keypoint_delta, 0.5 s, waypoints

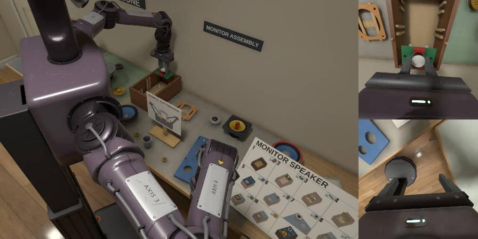R 91 786 374, 0 100 0, 45 0 -89, 110. L -69 828 1200, 1 100 0, -78 1 62, 33. Base. Camera 979, 1 71 70, 100 -2 0

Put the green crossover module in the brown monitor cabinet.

R501501501 L499572500505500496496500503 B500500500
